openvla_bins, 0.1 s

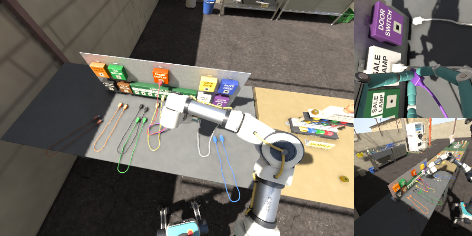R 129 -45 758, 53 -15 84, -50 74 45, 9, tips 0 -5 197, 13 6 199, -12 5 199. Base. Camera 752, 0 -46 -89

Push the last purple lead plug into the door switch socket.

138 129 127 129 123 116 15 128 128 128 128 128 128 128 128 128 128 128 128
